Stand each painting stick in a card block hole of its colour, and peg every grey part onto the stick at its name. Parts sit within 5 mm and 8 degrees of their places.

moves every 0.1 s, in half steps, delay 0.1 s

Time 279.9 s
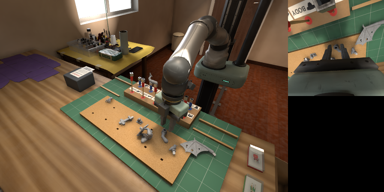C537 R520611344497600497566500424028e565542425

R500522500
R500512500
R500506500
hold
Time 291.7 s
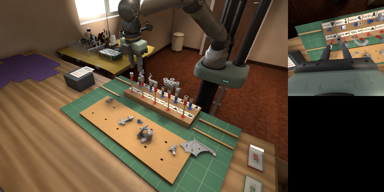C537 R488579401506600505574499432037e553520457

R434538475474476513500
R434542477475476515500
R434548477475478515500
R437552479473478515500
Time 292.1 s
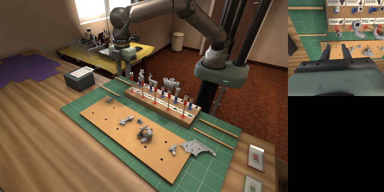C537 R474588396498599486585495447037e547527459

R437560479475478517500
R439564478478480518500
R449564478481484515500
R461556483486488512500
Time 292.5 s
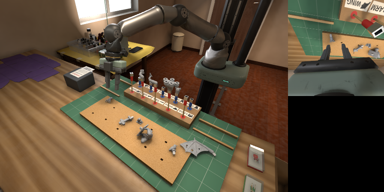C537 R460601391490594468593498462037e540536462

R478538485491492506500
R492520492497498503500
R500508498
hold
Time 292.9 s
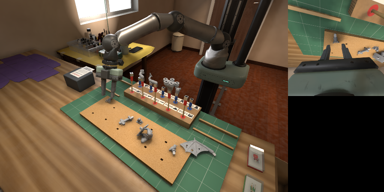C537 R456608389487592463594500466037e537543463

hold
hold
R497506497
R496516493
R497526488
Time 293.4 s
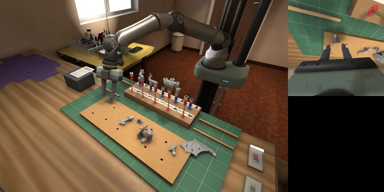C537 R456609389487592463594500466037e536543462

R497528488
R496524491
R497516495
R499506496
